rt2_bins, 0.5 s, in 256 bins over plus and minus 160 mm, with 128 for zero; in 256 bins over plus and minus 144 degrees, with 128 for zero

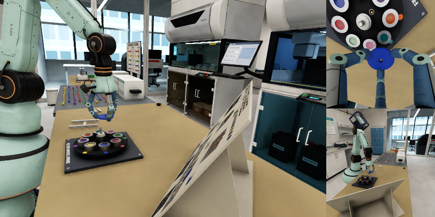R 195 -225 103, 1 1 -100, 9 100 1, 47, tips 0 -31 146, 27 16 146, -28 16 146. Base. Camera -86 -878 328, 63 73 -27, 76 -65 4

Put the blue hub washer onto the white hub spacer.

0 96 85 124 128 128 128 196 128 128 128 128 128 128 128 128 128 128 128 128
